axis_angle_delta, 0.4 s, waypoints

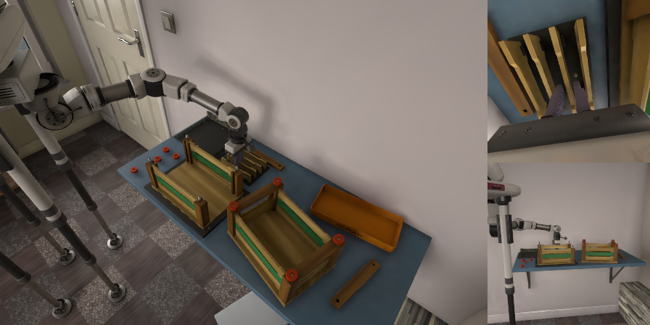R 851 -169 32, 0 0 -100, -87 -49 0, 20. Base. Camera 581 -984 873, 24 67 -70, 94 -33 1

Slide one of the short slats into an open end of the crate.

rotation: 0.78 -0.13 -0.61 0.5; gripper: 0.0
base: 0.0 0.0 0.0
